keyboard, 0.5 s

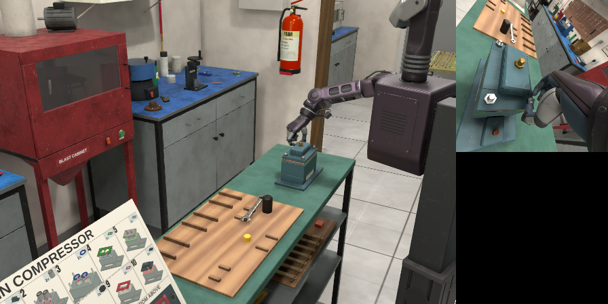R 269 665 1629, 0 100 1, -88 1 -47, 10, tips 15 23 91, 14 56 92, 5 37 63, -8 34 56, -18 33 50. Base. Camera 775, 0 39 92, 100 0 0

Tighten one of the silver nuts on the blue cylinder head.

> f1 w1 x10 thumb 1 8 -5 index 2 -10 -5 middle 0 0 -3 ring 0 0 -1 little -1 0 -2
